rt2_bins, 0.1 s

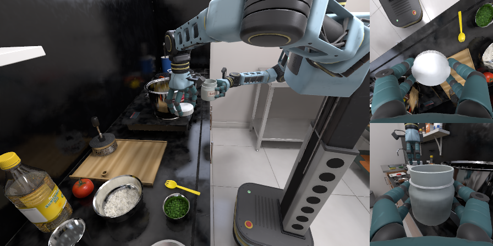R 440 -46 208, 47 88 0, 88 -47 0, 71, tips 19 -43 130, 19 45 132, -19 45 131, -19 -43 131. L 487 229 248, 0 -1 -100, 34 94 -1, 59, tips 19 37 131, 19 -38 131, -19 -38 131, -19 37 131. Base. Camera 291 756 535, 29 -79 -54, -95 -31 -5

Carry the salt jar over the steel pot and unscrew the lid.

0 128 128 128 128 128 128 126 128 128 128 128 128 128 128 128 128 128 128 128 129 134 110 128 127 129 155 128 128 128 128 128 128 128 128 128 128 128 128 128 128 128
